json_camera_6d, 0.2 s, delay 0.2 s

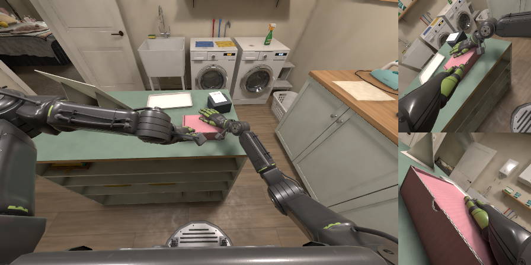R 57 -35 771, -29 33 90, -53 -84 13, 30, tips 57 103 74, 26 144 97, 4 153 102, -17 145 97, -40 123 85. L -61 69 497, -3 74 67, -27 64 -72, 30, tips 55 -104 74, 27 -144 97, 4 -154 101, -18 -145 97, -40 -123 85. Base. Head -1 49. Camera 1411, 0 -66 -75
{"right": {"position": [0.057, -0.035, 0.771], "rotation": [-0.792, 0.441, -0.422, -0.534, -0.835, 0.132], "gripper": 0.030, "thumb": [0.057, 0.103, 0.074], "index": [0.026, 0.144, 0.097], "middle": [0.004, 0.153, 0.102], "ring": [-0.017, 0.145, 0.097], "little": [-0.040, 0.123, 0.085]}, "left": {"position": [-0.061, 0.069, 0.497], "rotation": [0.961, 0.203, -0.187, -0.275, 0.638, -0.719], "gripper": 0.030, "thumb": [0.055, -0.104, 0.074], "index": [0.027, -0.144, 0.097], "middle": [0.004, -0.154, 0.101], "ring": [-0.018, -0.145, 0.097], "little": [-0.040, -0.123, 0.085]}, "base": [0.000, 0.000, 0.000], "head": [-0.014, 0.851]}

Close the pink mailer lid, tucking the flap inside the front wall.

{"right": {"position": [0.061, -0.047, 0.749], "rotation": [-0.784, 0.454, -0.424, -0.544, -0.831, 0.116], "gripper": 0.032, "thumb": [0.056, 0.101, 0.078], "index": [0.026, 0.144, 0.097], "middle": [0.004, 0.153, 0.102], "ring": [-0.018, 0.145, 0.097], "little": [-0.040, 0.123, 0.085]}, "left": {"position": [-0.062, 0.067, 0.500], "rotation": [0.961, 0.203, -0.187, -0.275, 0.636, -0.721], "gripper": 0.030, "thumb": [0.055, -0.104, 0.074], "index": [0.028, -0.143, 0.097], "middle": [0.005, -0.154, 0.101], "ring": [-0.018, -0.145, 0.098], "little": [-0.040, -0.123, 0.085]}, "base": [0.000, 0.000, 0.000], "head": [-0.014, 0.851]}
